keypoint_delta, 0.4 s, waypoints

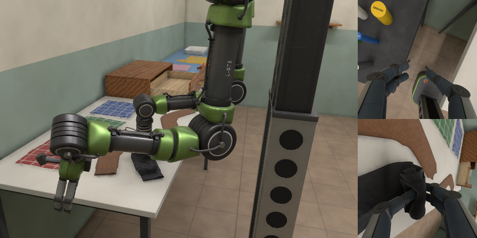R -127 572 1154, -6 69 72, -5 -73 68, 5, tips 0 -8 140, 12 14 146, -12 14 146. L -271 492 644, -21 98 -1, -3 0 100, 34, tips 0 26 145, 12 -25 147, -12 -25 147. Base. Camera 642, 1 37 93, 100 -3 0

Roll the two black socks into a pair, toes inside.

R508529477478449541477451526t500520489i500478490m500477489 L500500500500500504500500495t500500500i500500500m500500500 B500500500
